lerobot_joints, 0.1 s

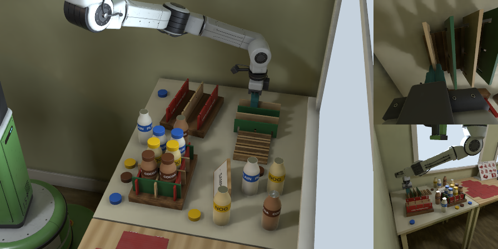R joints -53 66 96 47 -76 -69 15, 867 231 858, 0 0 -100, -21 -98 0, 5. Torso joints 563. Base. Camera 627 -1355 2029, -1 78 -63, 100 1 0
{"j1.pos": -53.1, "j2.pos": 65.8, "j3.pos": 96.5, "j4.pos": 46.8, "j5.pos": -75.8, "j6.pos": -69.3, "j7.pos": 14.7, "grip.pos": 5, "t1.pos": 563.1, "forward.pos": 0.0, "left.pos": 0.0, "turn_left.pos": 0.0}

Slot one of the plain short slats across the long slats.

{"j1.pos": -54.7, "j2.pos": 67.6, "j3.pos": 96.0, "j4.pos": 50.7, "j5.pos": -75.7, "j6.pos": -71.6, "j7.pos": 12.8, "grip.pos": 0, "t1.pos": 563.2, "forward.pos": 0.0, "left.pos": 0.0, "turn_left.pos": 0.0}
